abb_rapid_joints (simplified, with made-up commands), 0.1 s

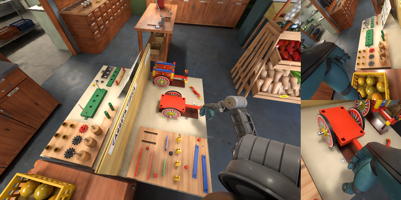R joints -36 10 61 122 51 -88 -9, 170 -552 1034, -17 29 -94, 85 -43 -29, 37, tips 15 21 124, 21 73 126, 4 73 125, -13 73 122. L joints 39 77 5 113 97 -98 2, 420 401 1453, 0 0 -100, -88 47 0, 96, tips 15 12 123, 21 -106 124, 4 -106 125, -13 -107 122. Torso joints 640. Base. Head -48 55. Camera 209 -54 1714, 39 -43 -81, -74 -67 0
T_ROB_R: MoveAbsJ [-36.5,9.9,61.5,121.6,51.3,-88.2,-8.7], v10, fine, tool0;
T_ROB_R: g_MoveTo 36.7;
T_ROB_R: Set_thumb [15.2,21.1,124.4];
T_ROB_R: Set_index [20.7,73.1,125.6];
T_ROB_R: Set_middle [3.9,72.6,125.3];
T_ROB_R: Set_ring [-12.5,73.3,121.7];
T_ROB_L: MoveAbsJ [39.1,76.7,4.9,113.1,97.3,-98.0,2.0], v10, fine, tool0;
T_ROB_L: g_MoveTo 96.0;
T_ROB_L: Set_thumb [15.1,12.0,123.1];
T_ROB_L: Set_index [21.1,-105.7,124.2];
T_ROB_L: Set_middle [4.0,-106.2,125.3];
T_ROB_L: Set_ring [-12.5,-106.9,121.5];
Set_torso [639.6];
Set_base [0.0,0.0,0.0];
Set_head [-47.6,54.6];

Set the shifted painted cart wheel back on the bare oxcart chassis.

T_ROB_R: MoveAbsJ [-38.1,11.8,51.7,128.2,39.9,-79.6,11.3], v400, fine, tool0;
T_ROB_R: g_MoveTo 36.5;
T_ROB_R: Set_thumb [15.1,21.3,124.4];
T_ROB_R: Set_index [20.7,73.0,125.7];
T_ROB_R: Set_middle [3.8,72.5,125.4];
T_ROB_R: Set_ring [-12.6,73.2,121.7];
T_ROB_L: MoveAbsJ [39.6,76.7,4.5,113.0,97.4,-98.0,2.0], v20, fine, tool0;
Set_torso [638.6];
